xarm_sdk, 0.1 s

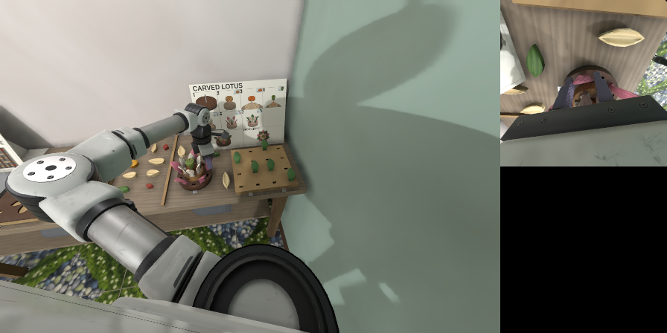R 687 265 864, -3 2 -100, -82 -57 1, 37. Base. Camera 246 12 1389, 64 11 -76, 16 -99 0
arm.set_servo_cartesian([686.9, 264.6, 864.0, 179.3, 2.1, -55.1])
arm.set_gripper_position(288)
base.move(0.0, 0.0, 0.0)

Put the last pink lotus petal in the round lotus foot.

arm.set_servo_cartesian([686.9, 264.6, 863.1, 179.3, 2.2, -55.1])
arm.set_gripper_position(407)
base.move(0.1, 0.3, 0.0)
